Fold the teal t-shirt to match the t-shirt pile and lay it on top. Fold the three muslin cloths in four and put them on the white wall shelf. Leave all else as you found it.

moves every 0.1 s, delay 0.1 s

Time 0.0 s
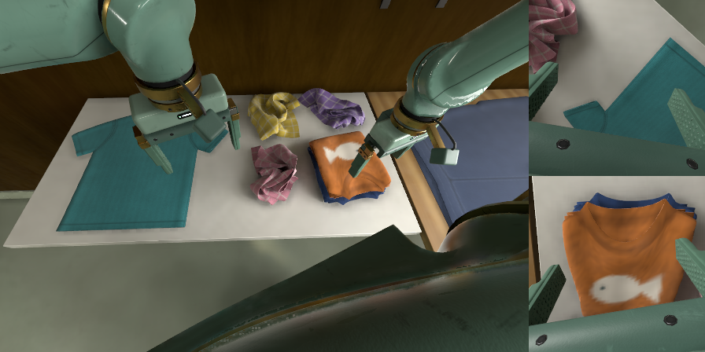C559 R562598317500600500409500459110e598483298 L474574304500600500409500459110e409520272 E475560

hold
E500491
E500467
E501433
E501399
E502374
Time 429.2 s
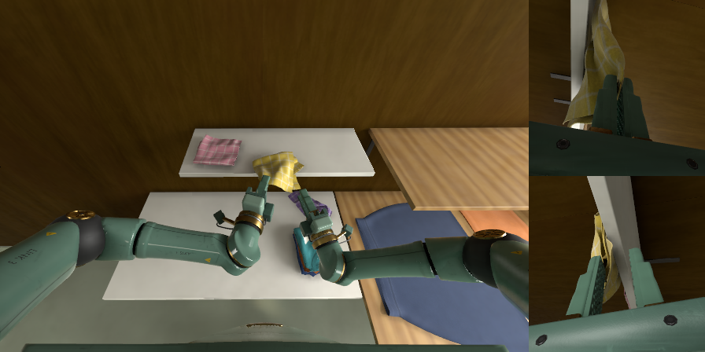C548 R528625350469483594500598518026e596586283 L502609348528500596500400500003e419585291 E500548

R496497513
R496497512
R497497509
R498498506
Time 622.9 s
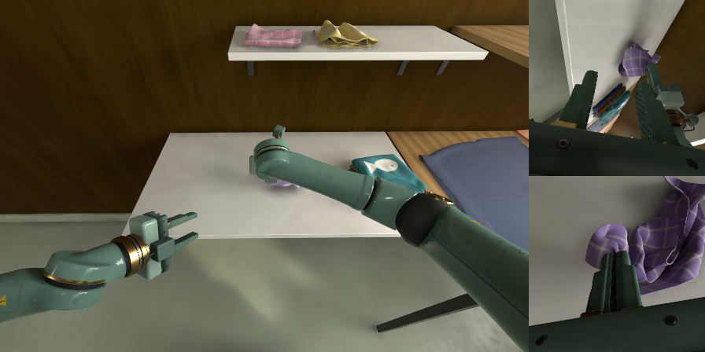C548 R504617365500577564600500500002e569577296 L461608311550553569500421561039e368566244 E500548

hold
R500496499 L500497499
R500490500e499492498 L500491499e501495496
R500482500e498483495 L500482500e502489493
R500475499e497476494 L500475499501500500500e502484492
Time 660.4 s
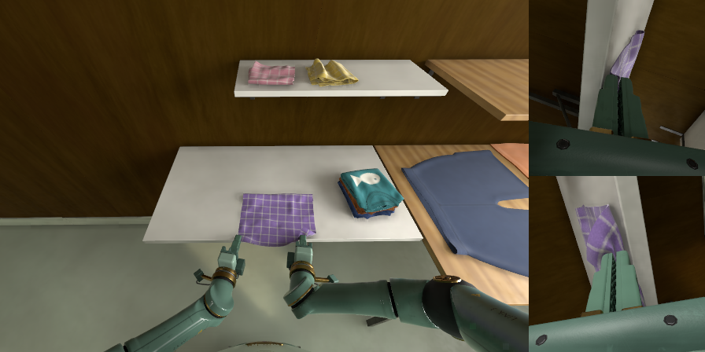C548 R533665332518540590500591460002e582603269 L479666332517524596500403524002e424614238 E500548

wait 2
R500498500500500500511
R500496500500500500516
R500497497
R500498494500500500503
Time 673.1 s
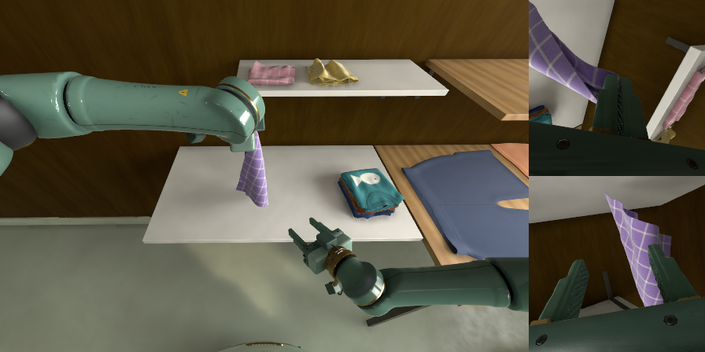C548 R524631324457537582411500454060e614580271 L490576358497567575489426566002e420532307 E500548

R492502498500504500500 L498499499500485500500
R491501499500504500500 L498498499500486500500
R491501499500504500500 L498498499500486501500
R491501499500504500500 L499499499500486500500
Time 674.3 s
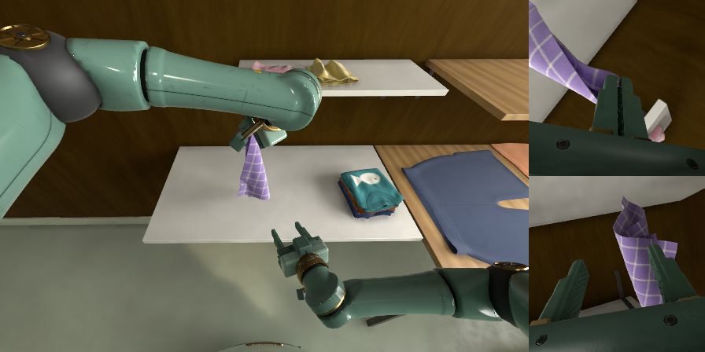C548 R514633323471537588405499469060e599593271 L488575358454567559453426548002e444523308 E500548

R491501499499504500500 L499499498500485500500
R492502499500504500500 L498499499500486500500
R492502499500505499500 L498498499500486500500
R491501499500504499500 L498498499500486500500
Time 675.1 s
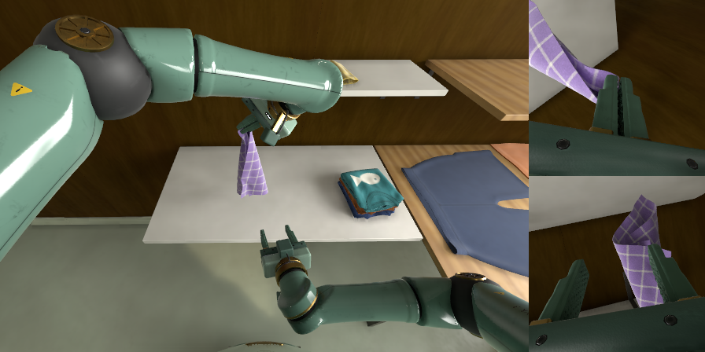C548 R506635322482538591402500481060e588601269 L486575357434566535438425524002e461521305 E500548

R494501499500503500500 L499499499500490499500
R496500500 L499499499500494500500
L500500499500497500500
hold
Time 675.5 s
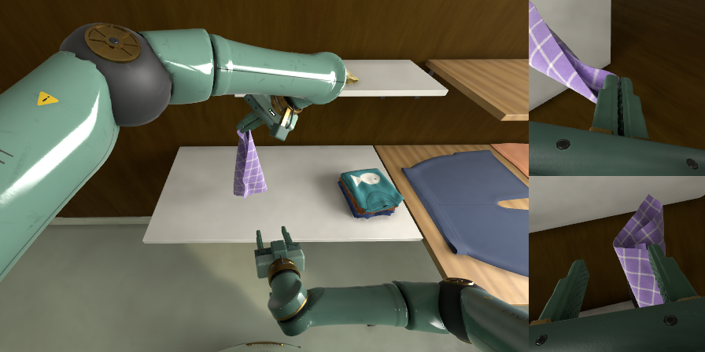C548 R505635322485538591401500484060e585603268 L486575357431567528435426518002e465522304 E500548

R500500499
hold
L499499500
hold
L499499500
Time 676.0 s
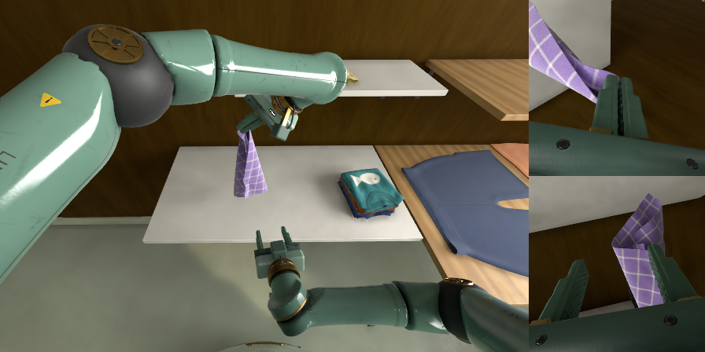C548 R505635322485538591401500484060e585603268 L486575357431567528435426518002e465522304 E500548

L499499500
hold
hold
hold
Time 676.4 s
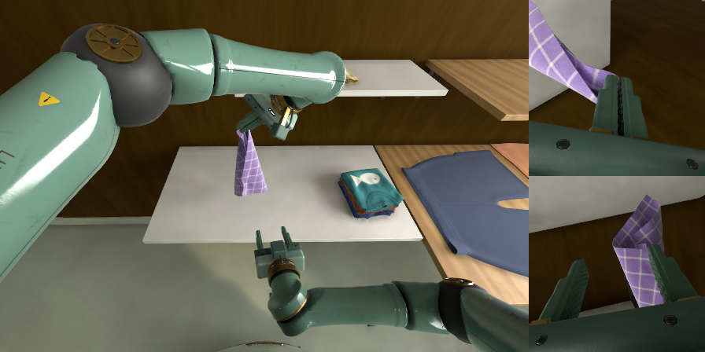C548 R505635322485538591401500484060e585603268 L486575357431567528435426518002e464522304 E500548

hold
hold
hold
hold
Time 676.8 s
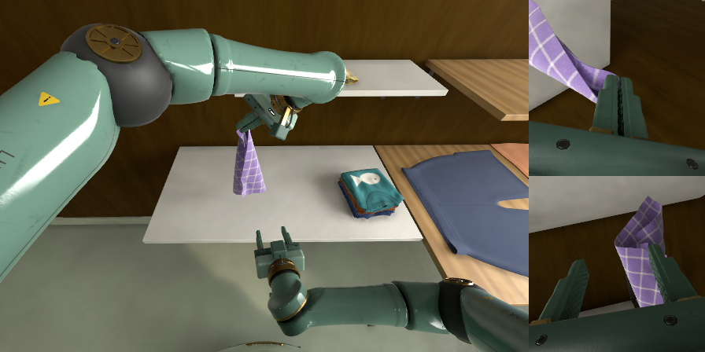C548 R505635322485538591401500484060e585603268 L486575357431567528435426518002e464522304 E500548

hold
hold
hold
hold
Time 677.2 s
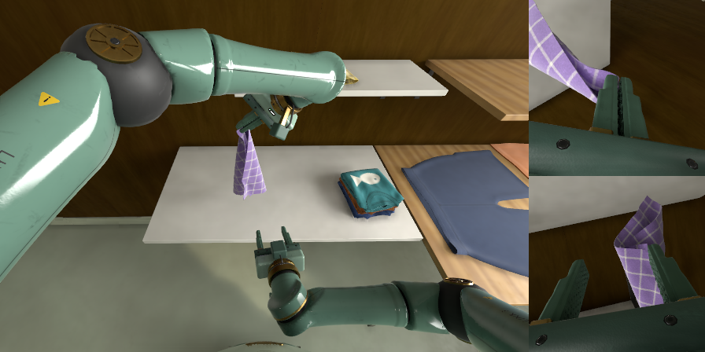C548 R505635322485538591401500484060e585603268 L486575357431567528435426518002e464522304 E500548

hold
hold
hold
hold
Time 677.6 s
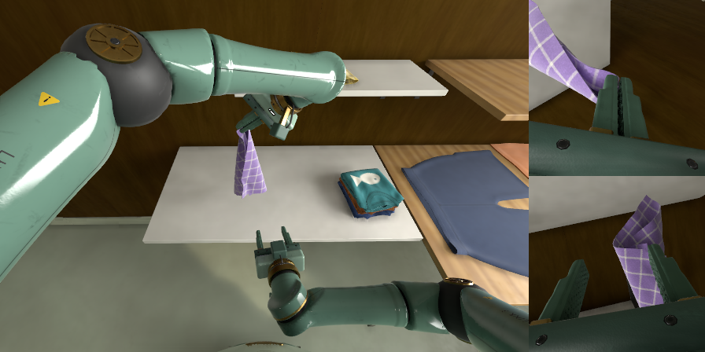C548 R505635322485538591401500484060e585603268 L486575357431567528435426518002e464522304 E500548

hold
hold
hold
hold
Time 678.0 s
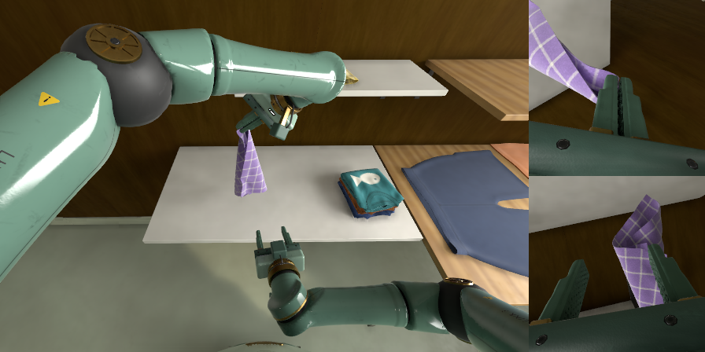C548 R505635322485538591401500484060e585603268 L486575357431567528435426518002e464522304 E500548

hold
hold
hold
hold
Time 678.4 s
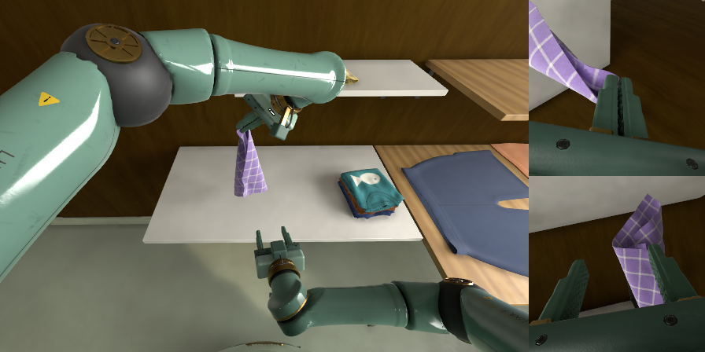C548 R505635322485538591401500484060e585603268 L486575357431567528435426518002e464522304 E500548

hold
hold
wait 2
R497498503500502500497
R493496506500505500500
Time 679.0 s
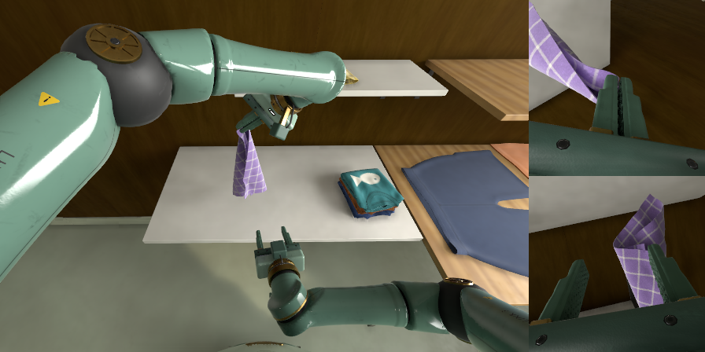C548 R504635322486538591401500485057e584603268 L486575357431567528435426518002e464522304 E500548

R488495509500507499497
R485493512501508499494
R484492513501509499500
R484492514501509499496e467504503
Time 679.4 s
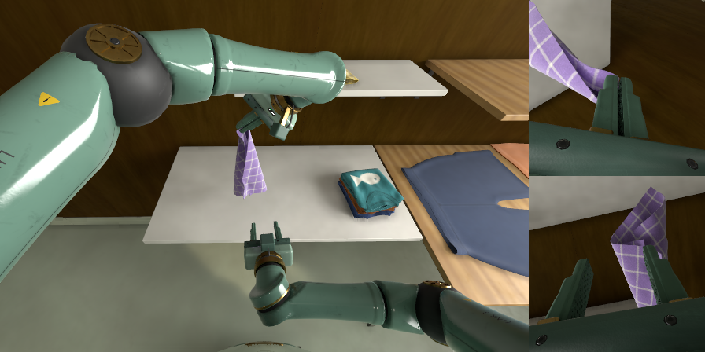C548 R499632327496537593400501496051e573606268 L486575357431567528435426518002e464522304 E500548

R483492514501509499500
R483492514501509499496
R484493513500509499500
R484492513501509499497
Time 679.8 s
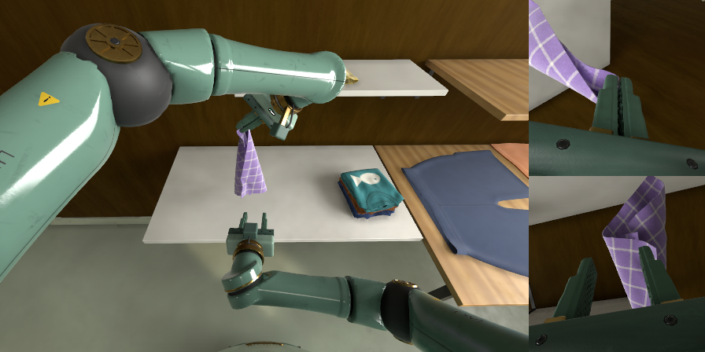C548 R492629333509537593400502509043e558607268 L486575357431567528435426518002e464522304 E500548

R484492514501509499500
R484492514501508499500
R487493511501507499500
R490495507500505500500
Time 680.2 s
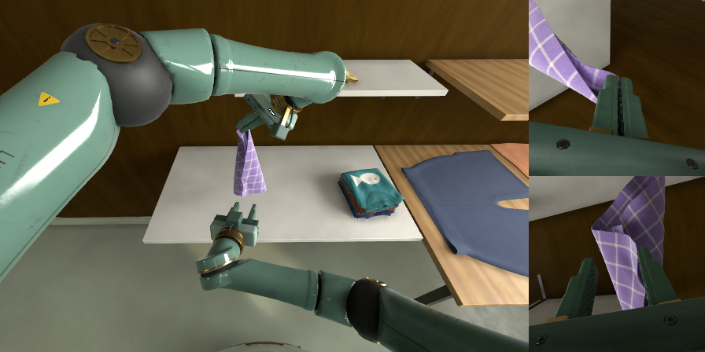C548 R486627339521535591402504521040e544604269 L486575357431567528435426518002e464522304 E500548

R495498503
R499499501500501500497
hold
hold
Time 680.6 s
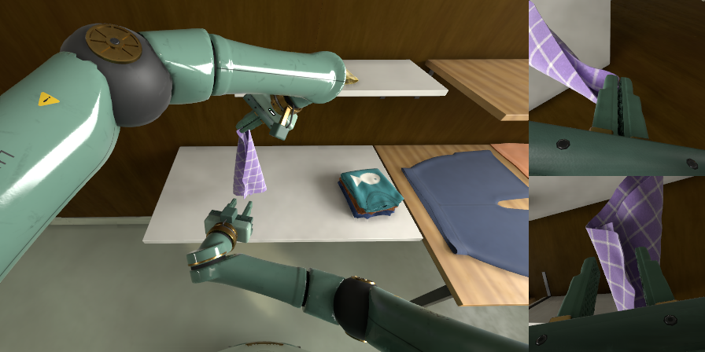C548 R485626340523535591403504524037e541604269 L486575357431567528435426518002e464522304 E500548

hold
hold
hold
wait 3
R500500502
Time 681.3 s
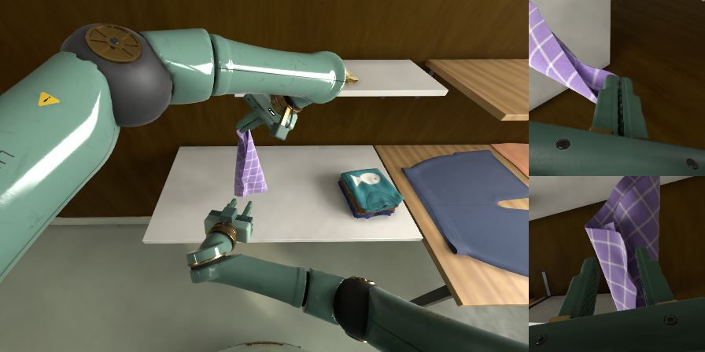C548 R485626340523535591403504523037e541604269 L486575357431567528435426518002e464522304 E500548

R500501505
R500503508
R500504510e500495509
R501504511
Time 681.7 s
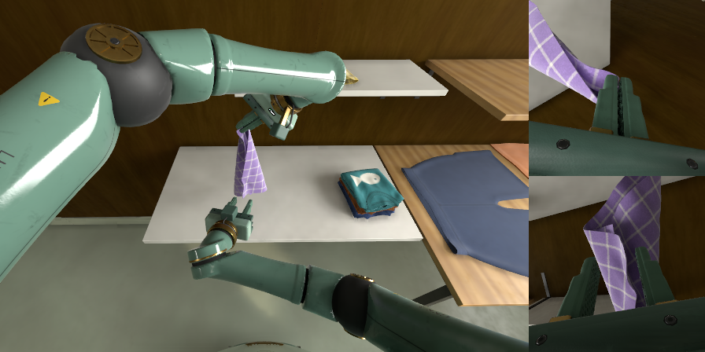C548 R485627343523535591403504523037e541602271 L486575357431567528435426518002e464522304 E500548

R501504512500500500497
R502504512
R502504511
R503503509
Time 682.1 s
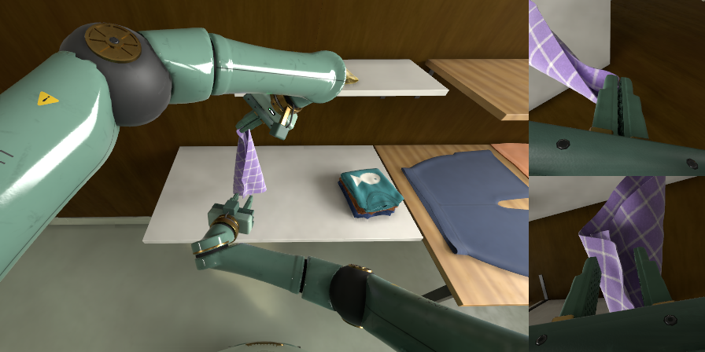C548 R485629348523535591403504524034e540600274 L486575357431567528435426518002e464522304 E500548

R502502506
R501501503
hold
hold
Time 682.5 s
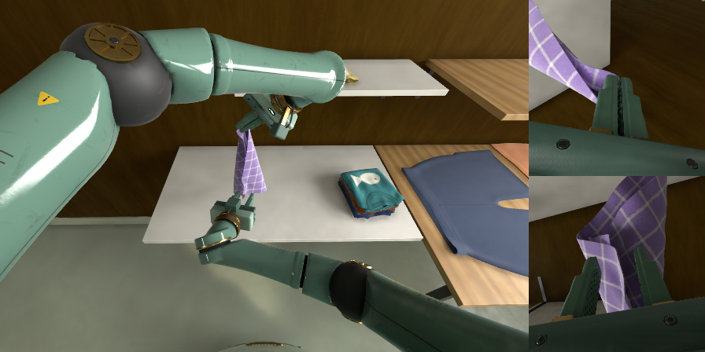C548 R486630350523535591403504523034e540600275 L486575357431567528435426518002e464522304 E500548

R500499499500500500488
hold
hold
hold
R501500500500500500488
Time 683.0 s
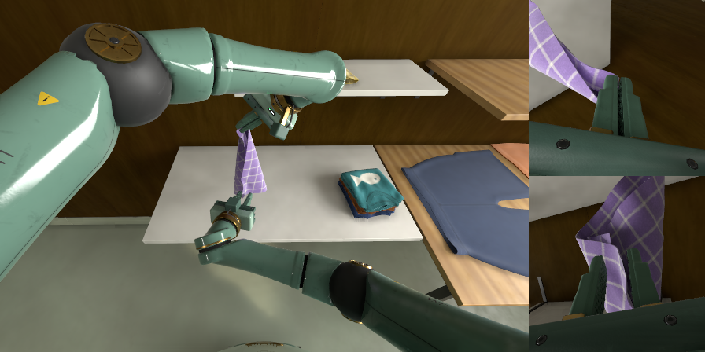C548 R486630350523535591403504523022e540600275 L486575357431567528435426518002e464522304 E500548

hold
hold
R499499499500500500490
hold
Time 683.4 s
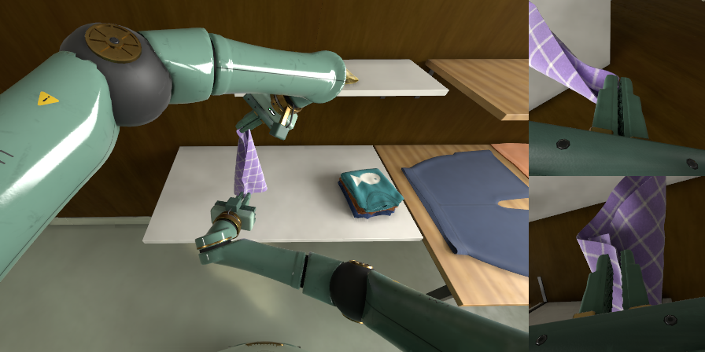C548 R486630350523535591403504523002e541600275 L486575357431567528435426518002e464522304 E500548

R500500499
hold
hold
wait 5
R504499499499498499500 L499499499499502499500
